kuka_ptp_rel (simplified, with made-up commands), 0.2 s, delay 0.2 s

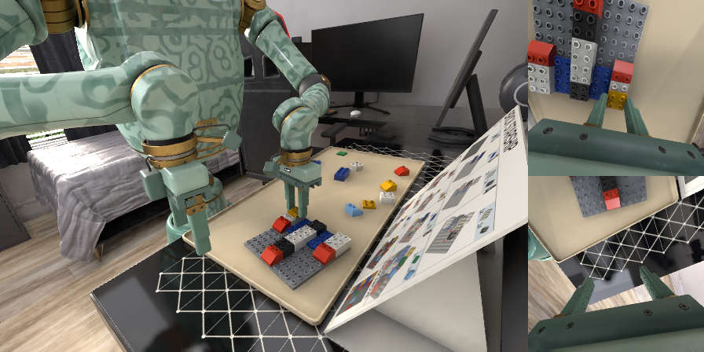R joints 55 44 -71 110 96 -109 12, 399 -199 136, -1 0 -100, 99 -10 -1, 80. L joints 43 19 -70 92 77 -109 3, 384 68 45, 0 0 -100, -99 11 0, 31. Torso joints 389. Base. Camera 730 -322 372, -69 59 -42, 67 74 -7

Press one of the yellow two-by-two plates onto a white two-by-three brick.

R: PTP_REL {A1 -0.04, A2 -0.12, A3 0.03, A4 -0.35, A5 -0.03, A6 0.09, A7 -0.27}
L: PTP_REL {A1 0.13, A2 -0.10, A3 0.04, A4 -0.14, A5 0.22, A6 -0.13, A7 0.00}
L: GRIP(41.6)
